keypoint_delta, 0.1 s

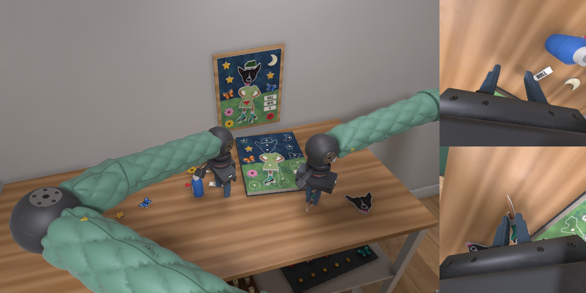R 246 777 671, 0 100 0, -85 0 53, 13. L -40 777 734, 0 100 1, -49 -1 87, 46. Base. Camera 835, -4 63 78, 100 7 0

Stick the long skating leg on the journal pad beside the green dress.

R489499524488500495511500506 L464500466499500499500499499 B500500500
